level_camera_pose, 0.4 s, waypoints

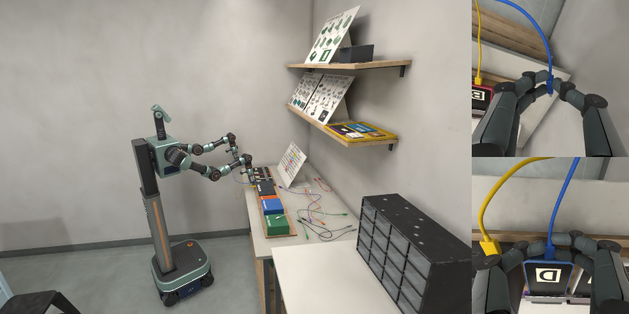R 67 945 1843, 15 99 0, -14 2 99, 5, tips 0 -13 129, 12 8 130, -12 10 130. L -64 834 2141, 12 98 15, -40 -10 91, 3, tips 0 10 145, 12 -10 146, -12 -10 147. Base. Camera 1800, -3 35 93, 100 8 0
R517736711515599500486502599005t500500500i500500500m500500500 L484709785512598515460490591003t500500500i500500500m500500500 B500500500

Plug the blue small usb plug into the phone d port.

R516736711515599503486499599000t500511494i500492496m500490495 L484709785511598515460490591000t500487494i500510496m500511495
